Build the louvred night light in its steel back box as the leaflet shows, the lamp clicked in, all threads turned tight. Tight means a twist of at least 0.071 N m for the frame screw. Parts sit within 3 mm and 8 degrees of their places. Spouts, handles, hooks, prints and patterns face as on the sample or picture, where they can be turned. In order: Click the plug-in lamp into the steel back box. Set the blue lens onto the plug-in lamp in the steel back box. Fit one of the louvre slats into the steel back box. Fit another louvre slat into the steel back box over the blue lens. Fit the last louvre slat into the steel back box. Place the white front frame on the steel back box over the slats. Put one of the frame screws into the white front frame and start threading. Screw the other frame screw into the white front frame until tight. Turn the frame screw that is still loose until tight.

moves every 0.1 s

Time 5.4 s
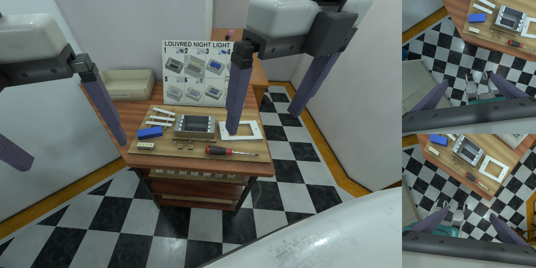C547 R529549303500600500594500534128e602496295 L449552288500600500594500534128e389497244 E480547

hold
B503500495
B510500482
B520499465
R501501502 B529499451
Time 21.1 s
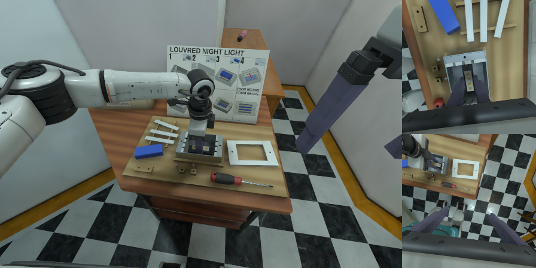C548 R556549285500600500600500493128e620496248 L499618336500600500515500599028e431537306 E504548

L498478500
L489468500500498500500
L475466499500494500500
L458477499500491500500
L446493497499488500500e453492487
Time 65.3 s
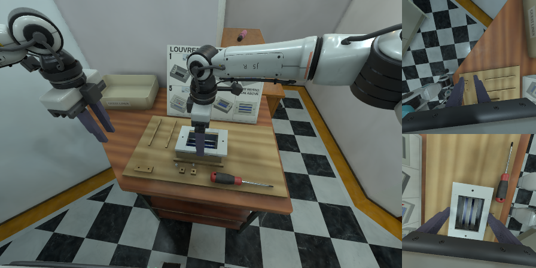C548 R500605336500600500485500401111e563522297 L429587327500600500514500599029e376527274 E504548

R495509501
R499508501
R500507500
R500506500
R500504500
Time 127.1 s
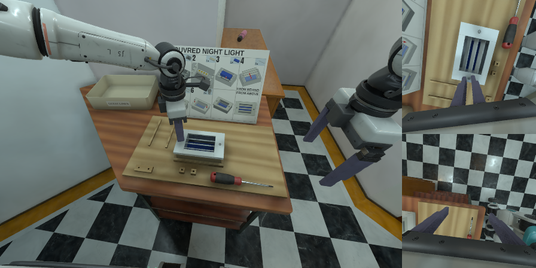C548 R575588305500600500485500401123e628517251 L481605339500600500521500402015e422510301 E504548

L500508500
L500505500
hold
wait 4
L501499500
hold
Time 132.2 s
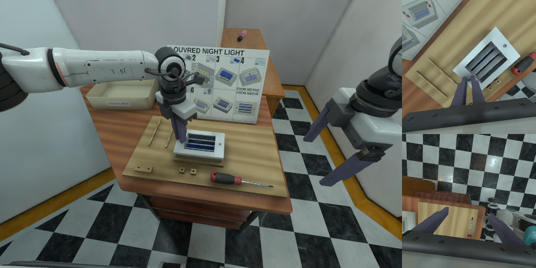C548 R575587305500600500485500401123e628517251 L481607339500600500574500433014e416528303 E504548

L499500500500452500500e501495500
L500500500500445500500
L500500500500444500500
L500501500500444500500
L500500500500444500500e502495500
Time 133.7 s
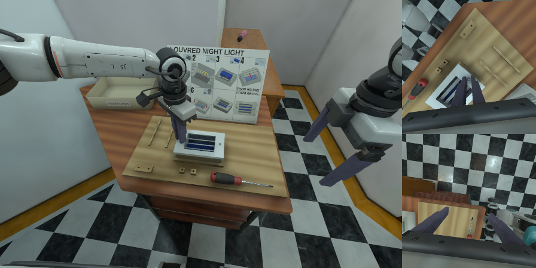C548 R575587305500600500485500401123e628517251 L481607339499600500426499567014e418521303 E504548

L500499500500444500500
L500500500500444500500
L500500500500443500500e503492499
L500500500500443500500
L500500500500444500500
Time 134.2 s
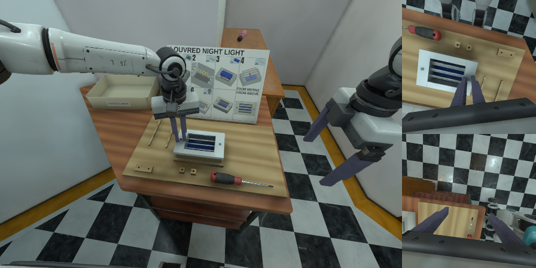C548 R575587305500600500485500401123e628517251 L481607339500600500406500467014e420518303 E504548

L500500500500444500500
L500500500500444500500
L500500499500444500500e505490499
L500500500500444500500
L501500500500446500500
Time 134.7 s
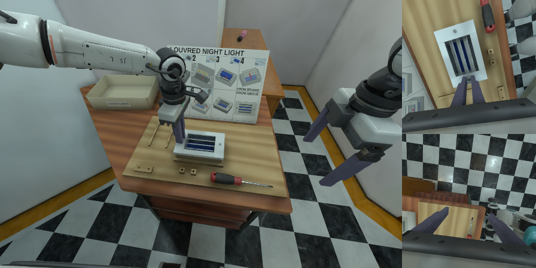C548 R575588305500600500485500401123e628517251 L481607339500600500483500401014e422514302 E504548

L500500500500460500500
L500499500500476500500
L499500500499489500500
hold
L500501500500500500500
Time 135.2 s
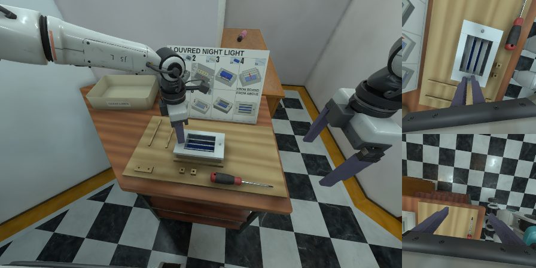C548 R575588305500600500485500401123e628518251 L481607339500600499525499403014e423512302 E504548

hold
hold
L500499500500501500486
L501499500500502500500
L501500500500508500500
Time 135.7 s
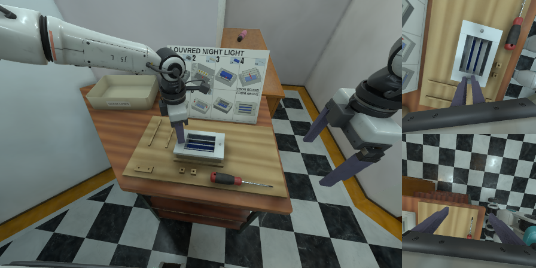C548 R575588305500600500485500401123e628518251 L481607339500600500524500403010e423512302 E504548

L500501500500517500500
L500501500500533500500
L500501500500548500500
L500501500500555500500
L500501500500556500500
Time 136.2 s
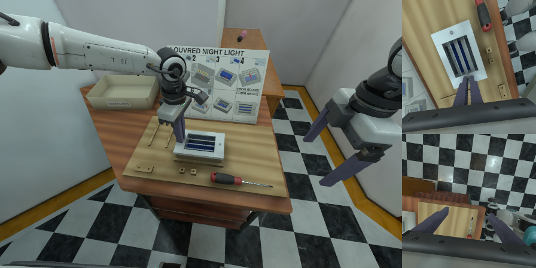C548 R575588305500600500485500401123e628518251 L481607339500600500456499410008e421515302 E504548

L500501500500556500500e497505500
L500501500500557500500
L500501500500557500500
L500501501500556499500
L500501501500556499500
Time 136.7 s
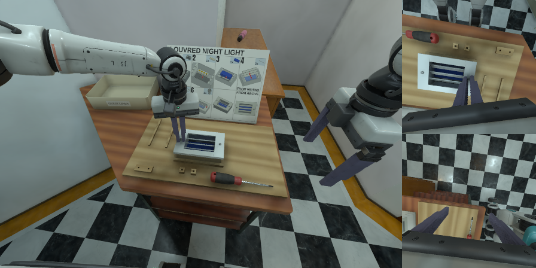C548 R575587305500600500485500401123e628517251 L481607339499600500400499495008e419519303 E504548

L500501501500556499500
L500501501500556500500e498503500
L500501501501557500500
L500501501501557499500
L500501500500556500500
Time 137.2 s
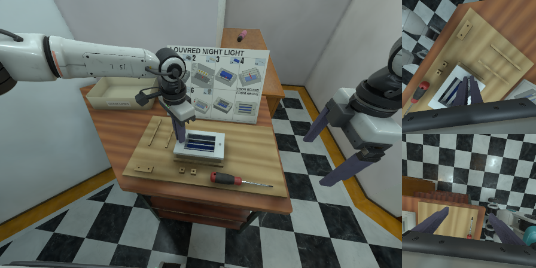C548 R575588305500600500485500401123e628517251 L481607339500600500448500585008e418522303 E504548

L501500500500556500500
L501500500500556500500
L501500500500556500500e499503500
L501500500500557500500
L501500500500557500500
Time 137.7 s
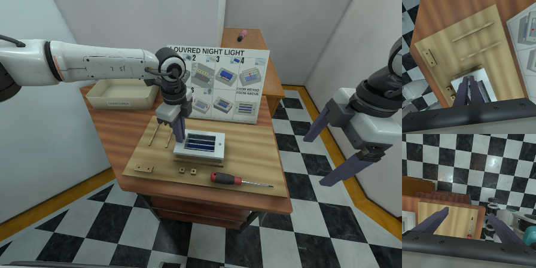C548 R575587305500600500485500401123e628517251 L481607339500600500550500587008e417525303 E504548

L501500500500556500500
L500500500500556500500
L500500500500557500500e499503500
L500500500500557500500
L500500500500556500500
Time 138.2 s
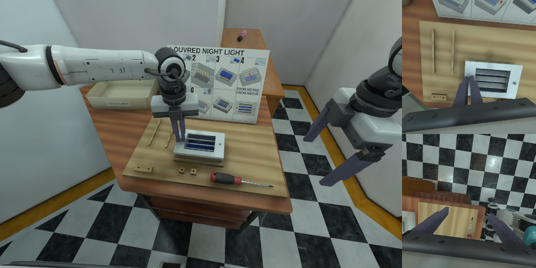C548 R575587305500600500485500401123e628517251 L481607339500600500600500497008e416527303 E504548

L500500500500556500500e500500500
L500500500500554500500
L500500500500540500500
L500500500500523500500
L500500500500511500500
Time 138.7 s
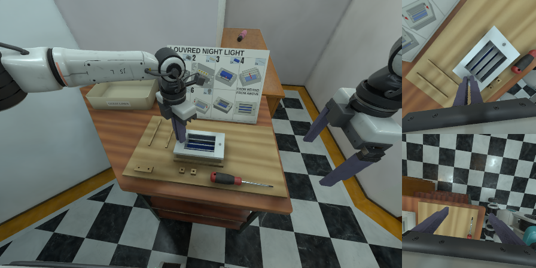C548 R575587305500600500485500401123e628517251 L481607339500600500567500425008e416528303 E504548

hold
hold
L500500500500499500510
L500500500500497500506
L500500500500492500500
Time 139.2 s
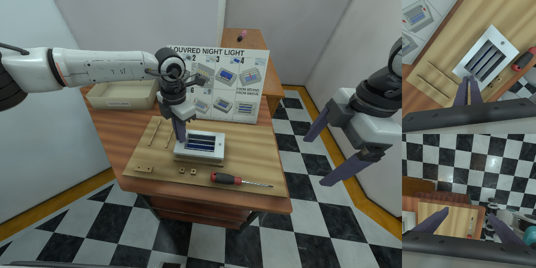C548 R575588305500600500485500401123e628517251 L481607339500600500567500426012e416528303 E504548

L500500500500483500500
L500500500500466500500
L500500500500450500500
L500500500500443500500
L500500500500442500500e502494500
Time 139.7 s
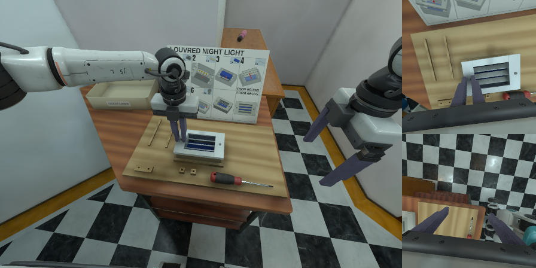C548 R575588305500600500485500401123e628517251 L481607339500600500600500497014e416528303 E504548

L500500500499442500500
L500500500499442500500
L500501500500442500500
L500500500501442500500
L500499500500442500500e500494499
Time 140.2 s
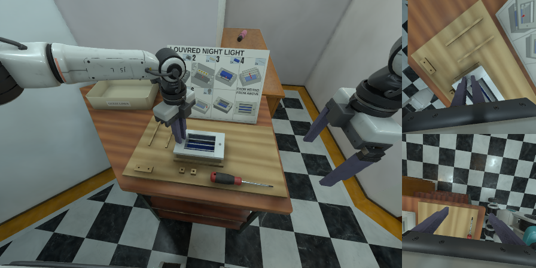C548 R575587305500600500485500401123e628517251 L481607339500600500548500588014e417526303 E504548

L500500500500442500500
L501501500500442500500
L500500500500442500500e501493499
L499499500500441500500
L500500500500441500500
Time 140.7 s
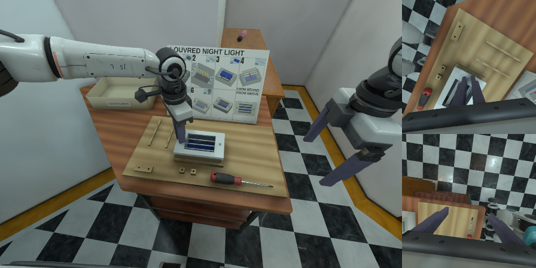C548 R575588305500600500485500401123e628517251 L481607339500600500443500582014e418522303 E504548

L500501500500442500500
L500500500500442500500
L500499500500442500500e503491499
L500500500500442500500
L501500500500442500500
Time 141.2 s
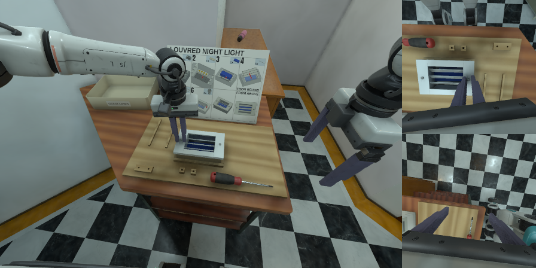C548 R575588305500600500485500401123e628517251 L481607339500600500401500486014e419519303 E504548

L500500500500442500500
L500500500500442500500
L500500499500442500500
L500500500500442500500e506490499
L500500500500445501500
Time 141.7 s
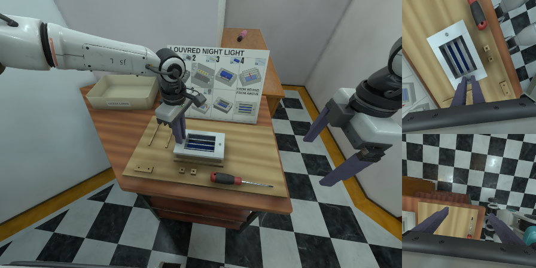C548 R575588305500600500485500401123e628517251 L481607339500600500467500406014e421515302 E504548

L500499500500459500500
L500500500500475500500
L499500500500489500500
L500500500500497500500
hold
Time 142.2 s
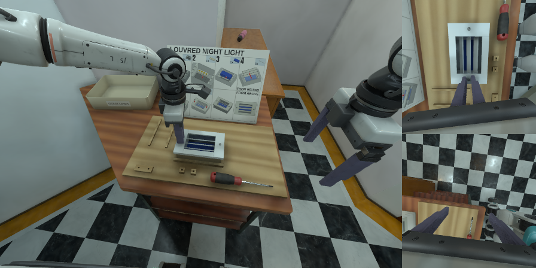C548 R575587305500600500485500401123e628517251 L481607339500600500500500400014e422513302 E504548

hold
L501500500499501500486
L501500500499502500500
L500500500500508500500
L499500500500517500500
L499500500500534500500
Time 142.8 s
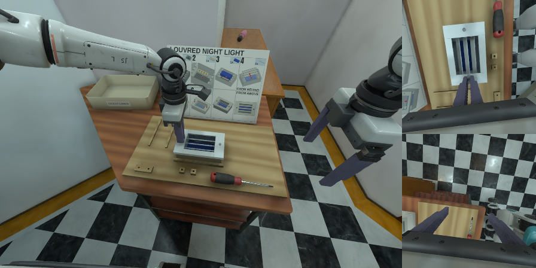C548 R575588305500600500485500401123e628517251 L481607339500600499486499401008e422514302 E504548

L499500500500550500500
L500500500500557500500
L500500501500558500500
L500500501500558500500
L500500501500559499500e497504500
